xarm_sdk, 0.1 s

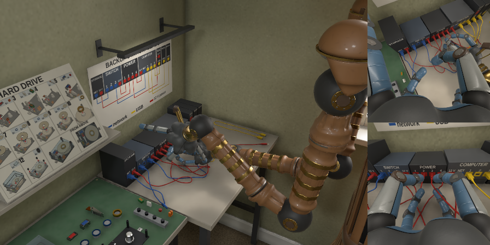R 749 -38 73, 98 6 -20, -11 -68 -72, 41, tips 0 -30 179, 29 0 179, 0 30 179, -31 0 179. L 665 145 223, 65 -36 -67, 8 -85 53, 24, tips 0 22 163, 146 0 157, 0 -22 163, -146 0 157. Base. Camera -12 1165 1011, 45 -74 -49, -85 -52 0
right.set_servo_cartesian([749.0, -37.9, 73.5, -105.4, -41.4, -76.5])
right.set_gripper_position(180)
right.move_thumb(0.0, -30.4, 178.9)
right.move_index(29.4, 0.0, 178.7)
right.move_middle(0.0, 30.4, 178.9)
right.move_ring(-30.5, 0.1, 178.5)
left.set_servo_cartesian([664.6, 145.1, 223.0, 141.8, -31.6, 27.5])
left.set_gripper_position(106)
left.move_thumb(0.0, 22.1, 162.9)
left.move_index(146.4, -0.3, 157.2)
left.move_middle(-0.1, -21.9, 162.7)
left.move_ring(-145.9, 0.0, 157.5)
base.move(0.0, 0.0, 0.0)

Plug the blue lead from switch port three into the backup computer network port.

right.set_servo_cartesian([729.4, -35.9, 84.4, -106.2, -33.9, -78.0])
right.set_gripper_position(186)
right.move_thumb(0.0, -31.4, 178.9)
right.move_index(30.9, 0.0, 178.8)
right.move_middle(0.0, 31.7, 178.9)
right.move_ring(-32.1, 0.1, 178.7)
left.set_servo_cartesian([665.0, 145.3, 222.7, 141.8, -31.6, 27.5])
left.set_gripper_position(107)
left.move_thumb(0.0, 22.4, 162.8)
left.move_index(146.2, -0.3, 157.5)
left.move_middle(-0.1, -22.5, 162.4)
left.move_ring(-145.3, 0.0, 158.0)
base.move(0.2, 0.0, 0.0)
